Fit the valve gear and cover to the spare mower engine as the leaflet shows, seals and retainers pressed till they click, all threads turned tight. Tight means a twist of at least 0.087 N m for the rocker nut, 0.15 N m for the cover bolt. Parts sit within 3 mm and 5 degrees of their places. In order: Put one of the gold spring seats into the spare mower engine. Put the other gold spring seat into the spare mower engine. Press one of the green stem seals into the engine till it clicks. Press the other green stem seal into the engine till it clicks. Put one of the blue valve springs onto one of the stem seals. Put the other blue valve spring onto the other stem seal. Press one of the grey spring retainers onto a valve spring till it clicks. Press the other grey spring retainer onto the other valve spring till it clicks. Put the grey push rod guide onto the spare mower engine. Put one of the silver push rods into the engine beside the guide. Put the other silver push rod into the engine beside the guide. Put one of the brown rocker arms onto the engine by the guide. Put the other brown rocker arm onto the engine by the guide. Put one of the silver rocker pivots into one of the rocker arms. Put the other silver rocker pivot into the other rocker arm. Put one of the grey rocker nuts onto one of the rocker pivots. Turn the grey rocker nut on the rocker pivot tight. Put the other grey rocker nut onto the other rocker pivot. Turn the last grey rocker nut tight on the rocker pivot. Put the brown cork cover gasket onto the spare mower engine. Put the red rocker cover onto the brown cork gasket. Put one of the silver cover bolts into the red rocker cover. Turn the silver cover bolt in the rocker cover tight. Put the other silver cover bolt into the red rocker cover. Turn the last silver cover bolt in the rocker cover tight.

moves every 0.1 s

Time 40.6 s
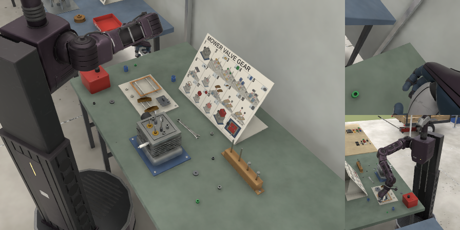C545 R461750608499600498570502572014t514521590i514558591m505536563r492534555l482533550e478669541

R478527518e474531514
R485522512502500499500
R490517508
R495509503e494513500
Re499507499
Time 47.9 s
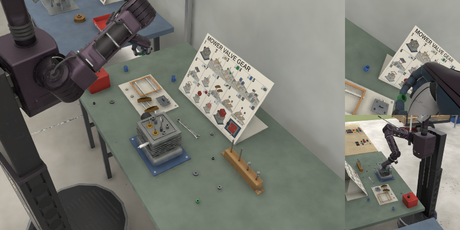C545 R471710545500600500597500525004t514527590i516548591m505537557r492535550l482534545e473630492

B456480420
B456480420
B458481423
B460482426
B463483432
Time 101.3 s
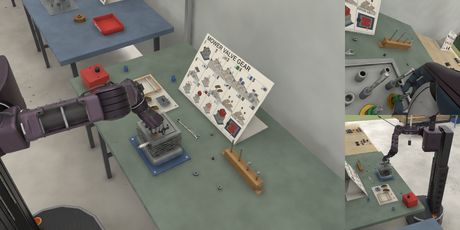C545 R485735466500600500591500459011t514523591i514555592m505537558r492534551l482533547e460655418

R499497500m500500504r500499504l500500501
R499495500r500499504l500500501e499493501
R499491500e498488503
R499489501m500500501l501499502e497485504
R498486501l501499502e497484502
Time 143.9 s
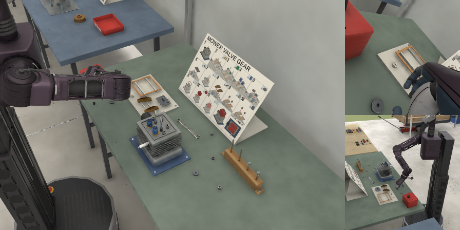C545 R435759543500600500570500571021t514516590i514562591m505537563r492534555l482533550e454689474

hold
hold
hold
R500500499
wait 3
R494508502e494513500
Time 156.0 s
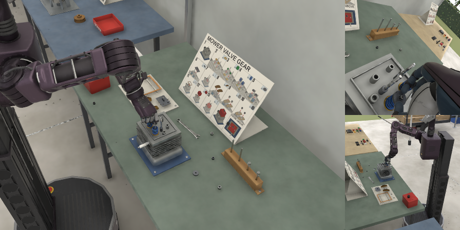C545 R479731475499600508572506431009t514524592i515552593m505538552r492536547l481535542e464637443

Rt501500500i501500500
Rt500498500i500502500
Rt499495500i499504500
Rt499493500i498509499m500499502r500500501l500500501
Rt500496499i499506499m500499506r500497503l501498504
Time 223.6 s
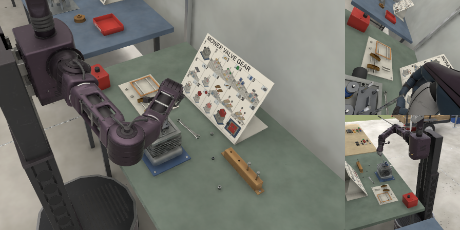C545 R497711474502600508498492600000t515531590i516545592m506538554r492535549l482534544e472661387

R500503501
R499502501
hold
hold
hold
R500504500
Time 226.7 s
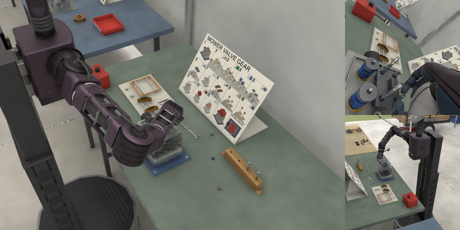C545 R497732474501600509498491600007t514525590i515552592m506537555r492535549l482534545e475666390

R499499501m500499506r500497503
R499496501r500497503l500500501
R499493501m500500503r500498503l500500502
R500491501
R500488501
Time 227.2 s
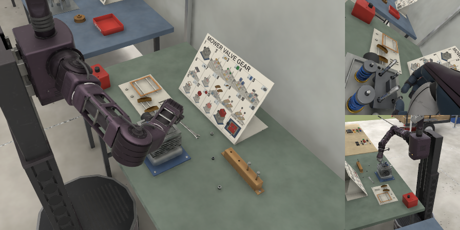C545 R497730474501600509498491600007t514526590i515553592m506536562r492532553l482532548e475665390

R499485501r500501501l500500501
R499486501l500500501
R499492501l500500501
Rr500501501
hold
hold
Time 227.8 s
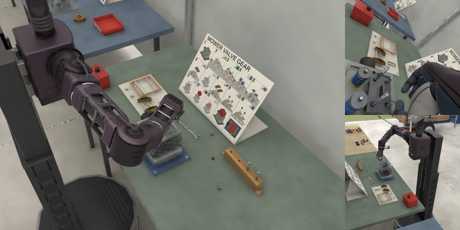C545 R497725474501600509498491600007t514526590i515553592m506536562r492534555l482532550e474664389

Rt500499502i500501502
Rt501494508i499508509m499501510
Rt500482514i501521513m498509527
Rt500471512i504530510m499533540
Rt500471505i504525503m500550531
Rt498480499i505512499m501539515
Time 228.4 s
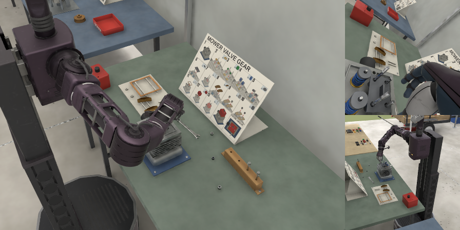C545 R497725474501600509498491600051t515503605i516580606m504554598r492534555l482532550e474664389

Ri503506499m502524502
Rm501510500
hold
hold
hold
R499493501
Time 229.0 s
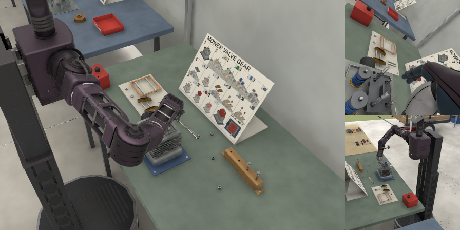C545 R497725474501600509498491600081t513489603i520589604m505589606r492534555l482532550e474664389

R499485501
R499475501
R499470501
R500469501
R500472501
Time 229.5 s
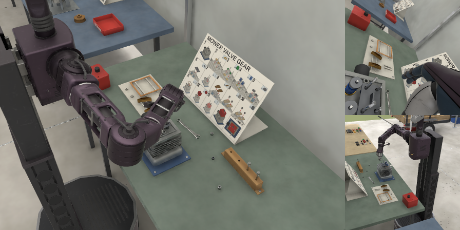C545 R497715474501600509499491600081t513489603i520589604m505590606r492534555l482532550e472661387

R499483501
R499493501
hold
hold
hold
B499502501
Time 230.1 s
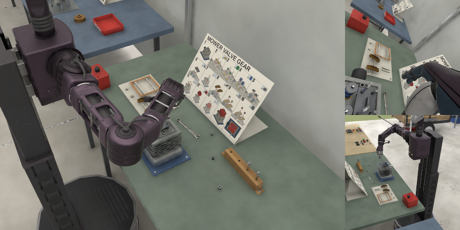C545 R497710474501600509498491600081t513489603i520589604m505590606r492534555l482532550e472661387

B497510504
B493520509
B489531515
R496498504 B486540519
B483550523
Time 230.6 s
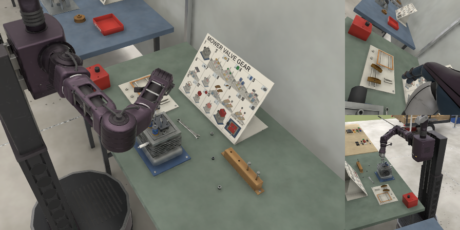C545 R485710489501600509494491599081t513489603i520589604m505590606r492534555l482532550e465661399

B480556526
B478560529
B477564530
B476566531
B477564530
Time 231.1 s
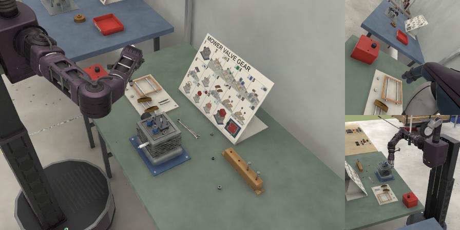C545 R455710520500600509483491598081t513489603i520589604m505590606r492534555l482532550e446661428

B478561529
B479557527
B481552525
B485543521
B488535516
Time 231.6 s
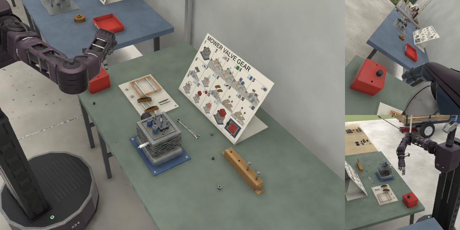C545 R428709544499600509474491596081t513489603i520589604m505590606r492534555l482532550e426661452

B492525511
B495514507
hold
hold
hold
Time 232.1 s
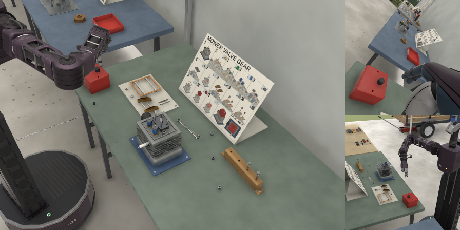C545 R424710547498600509473490596081t513489603i520589604m505590606r492534555l482532550e421661457

hold
hold
hold
hold
hold
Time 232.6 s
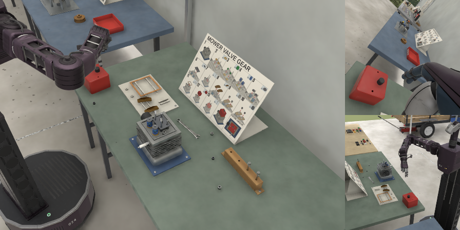C545 R423710547499600509473491596081t513489603i520589604m505590606r492534555l482532550e421661457

hold
hold
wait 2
R504499506500504500500t500518502i500485501m500488500
R510499510500509500500
R514500512500516500500i500487500m500489500
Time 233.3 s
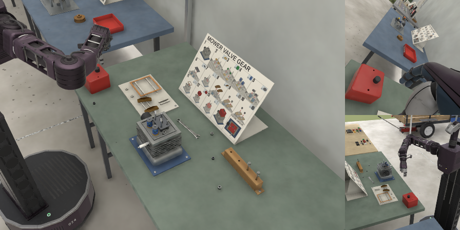C545 R425709549499600509478491597065t513502605i520577606m505581606r492534555l482532550e422661458

R515501512500523500500t500511500i500490500m500489500
R517503511499529500500t500512500i500488500m500488500
R518504511499532500500t500508500i500489500m500488500
R520506510499533499500i500495500
R521507509500533499500t500503500i500497500m500494500
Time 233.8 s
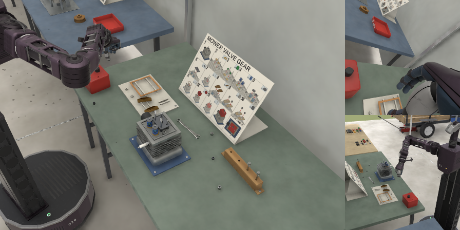C545 R435712554503600507529492595036t513515605i520562605m505564606r492534555l482532550e425663462

R521508506500534500500t500502499m500499499
R521509504499534500500t501508498i500495499m500497498r499500498l500501499
R521511502499534500500t500502500i500498500m500498500r499500500l500501500
R520512500499534500500t500505499i500497499m500496499r500500499l500500499
R520513498499534500500t500497501i500502500m500499501r500500501l500500501
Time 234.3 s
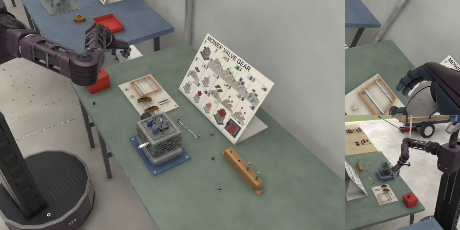C545 R446717555505600504576494564026t513521604i520558605m505560604r492534554l482533549e429667470

R518514497499533501500r500500501
R515513497499529501500m500501501e508509520
R511512497499525501500e508500517
R509511497499522500500e510484519
R509511496499522500500e512469524
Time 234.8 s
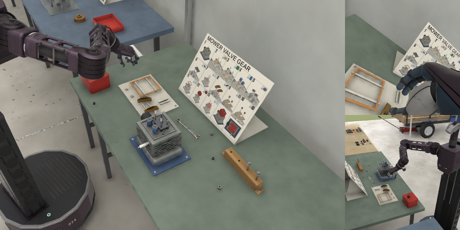C545 R453723554504600501597495525030t513518605i520561605m505560605r492534555l482533550e434669480

R510511495499524501500
R511513493500527501500
R512516492500530501500
R513517491500532500500e506473541
R511519491500533501500e504480540
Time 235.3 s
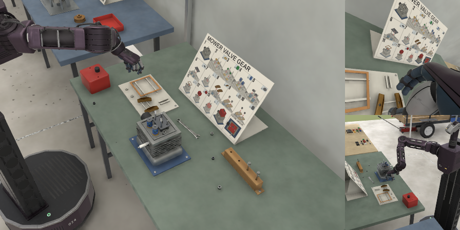C545 R459731550503600500597497477030t513518605i520561605m505560605r492534555l482533550e438655495

R510519491500534501500e503492535
R508520492500534501500e502501533
R507521492500533501500e501506529
R505522493500533501500e500510526
R505522493500534501500e500516523
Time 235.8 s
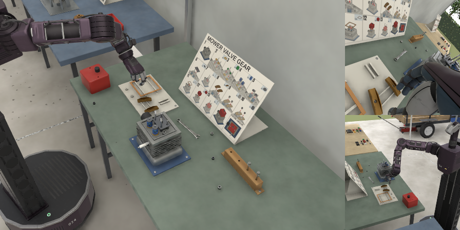C545 R463741546500600499569499428030t513518605i520561605m505560605r492534555l482533550e439655511

R504522495500533500500e499517521
R503522495501531500500e499517520
R501521496501528500500e498519518
R501520497501524500500e498520514
R500520498500517500500e497519512
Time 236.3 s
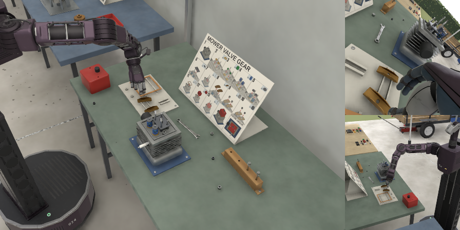C545 R465752544500600500527500404030t513518605i520561605m505560605r492534555l482533550e438663520

R500518499500511499500
R499510499
hold
R499500500
R499499500500500500500
hold
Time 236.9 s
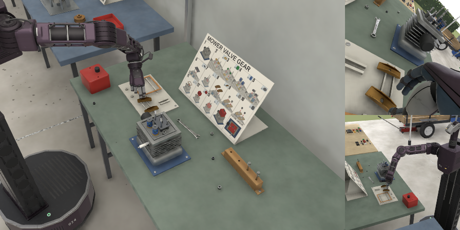C545 R465756544500600500521500402030t513518605i520561605m505560605r492534555l482533550e437668523

hold
R502505500
R507512501
R508516501
R505515501
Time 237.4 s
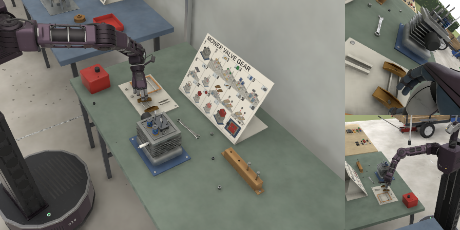C545 R468761544500600500521500402030t513518605i520561605m505560605r492534555l482533550e436672525

R501512500
R500509500501500500500
R499506500
R499504500
hold
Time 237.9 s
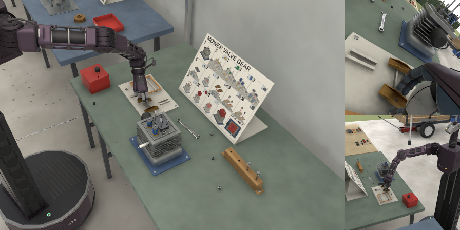C545 R468765544500600500521501402030t513518605i520561605m505560605r492534555l482533550e435675526

hold
Rt500504500i500499501m500497500
Rt500506500i500496501m500495500
Ri500496500m500495500
Rt500505500i500493500m500495500
Rt500504500i500493500m500495500
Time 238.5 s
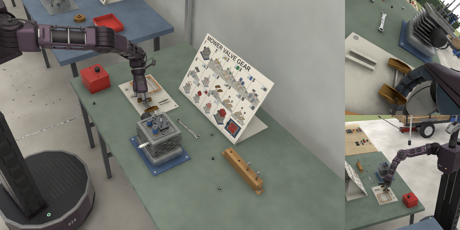C545 R468765544500600500521500402020t513524605i520557606m505555605r492534555l482533550e435676526

Rt499505500i500494500m500495500
Rt499500499i500493499m500499499
Rt500504499i499496499m500498499
Rt501509497i499496498m500496498r500500499l500500499
Rt502515496i499495498m500494498r500500497l501500498
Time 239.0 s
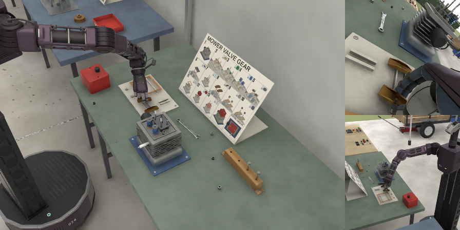C545 R468765544500600500521500402016t512524605i520552606m506553605r492534555l482533550e435675526

Rt502515496i499494498
R499498500l501500498
R499496500i499493498m499493497r500500498l500500498
R499494500r500500498
R499491500
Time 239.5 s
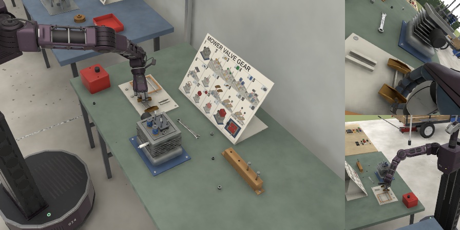C545 R468764544500600500521501402015t513526605i520553606m506553605r492534552l482533547e435675526

R499488500r500500498l500501498
R499485500
R499488500
Rr500501498l500501498
hold
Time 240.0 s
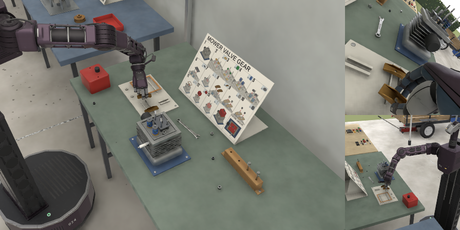C545 R468759544500600501521501402015t513526605i520553606m505553605r492534549l482534544e436671524

hold
hold
Rm500494498r500501499
R498498499
hold
hold
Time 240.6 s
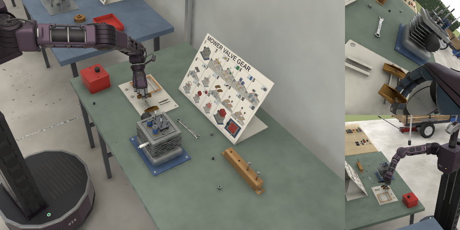C545 R468759544500600501521501402015t513526605i520553606m506553605r492535547l482535543e437671523

hold
R499490499
R499478500e503483495
R499465500500497500500e504470493
R498459500499493500500
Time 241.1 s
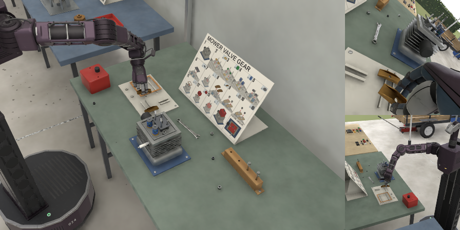C545 R468750544500600501523501403015t513526605i520553606m506553605r492535547l482535543e437665522

R498459500499486500500e502463489
R498463500500479500500e501466484
R499464500500473500500e500468479
R499465499500470500500e499471474
R499465500499469500500
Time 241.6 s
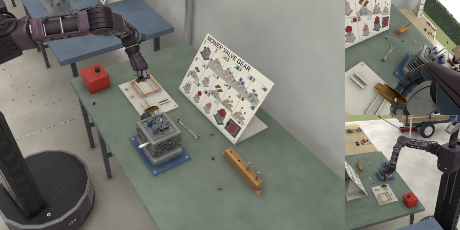C545 R468733544500600500555500417015t513526605i520553606m506553605r492535547l482535543e438648513

R498468500499469500500
R498470500500468500500
R499472500500468500500
R499475500500468500500
R499478500500469500500e493498462
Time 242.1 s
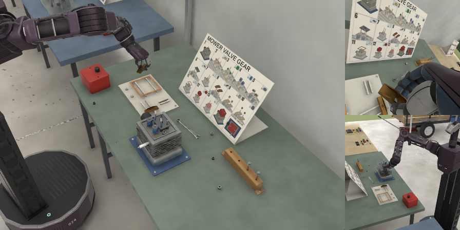C545 R468718544500600500592500462015t513526605i520553606m506553605r492535547l482535543e436640497

R498481501500468500500e494512458
R498483501500468500500e493522455
R499485500500468500500e492528456
R499488500500468500500e490529460
R499491500500469500500e490526468
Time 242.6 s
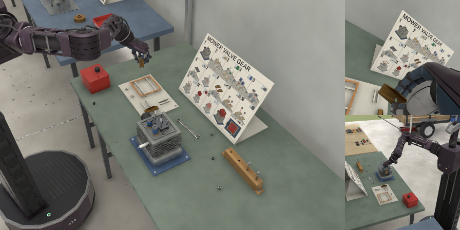C545 R468711544500600500599500515015t513526605i520553606m506553605r492535547l482535543e432649477

R499494500500471500500e490521474
R499496500500474500500e491515480
R499497500500478500500
R499498500500487500500
hold
